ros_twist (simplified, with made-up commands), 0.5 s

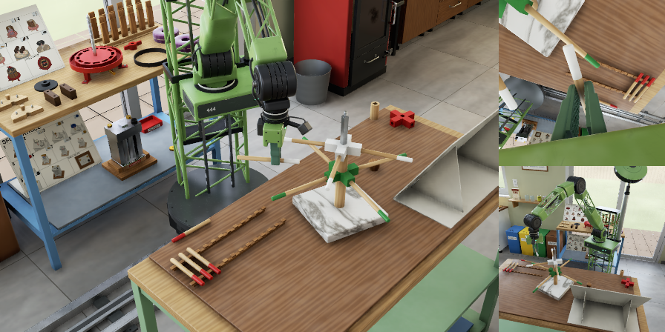R 914 -114 1057, 0 0 -100, 85 -53 0, 11. Base. Camera 2103 -622 1972, -77 28 -58, 37 93 -4

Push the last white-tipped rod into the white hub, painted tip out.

twist: {linear: {x: -0.099, y: 0.239, z: 0.064}, angular: {x: 0.01, y: -0.01, z: 1.01}}
gripper: {position: 0.000}
cmd_vel: {linear: {x: 0.000, y: 0.000}, angular: {z: 0.000}}
